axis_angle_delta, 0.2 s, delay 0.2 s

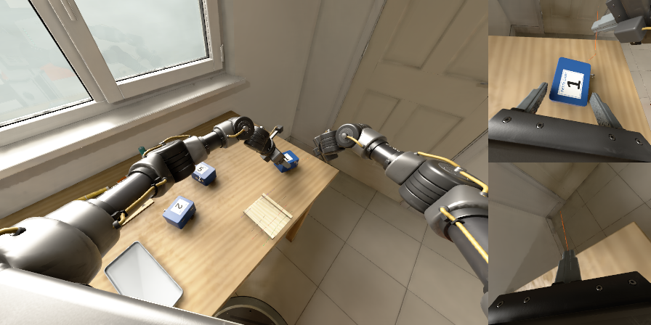R 793 -221 49, 64 -11 -76, -68 -54 -50, 0. L 705 -44 56, 40 -51 -76, -78 -63 0, 81. Base. Camera 130 15 603, 69 13 -72, 18 -98 0

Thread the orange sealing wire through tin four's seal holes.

right position: -1.7 0.6 5.2; rotation: -0.39 -0.15 0.91 7.2
left position: -1.6 1.5 4.8; rotation: 0.70 0.12 -0.71 2.8; gripper: 9.2
base: 0.0 0.0 0.0
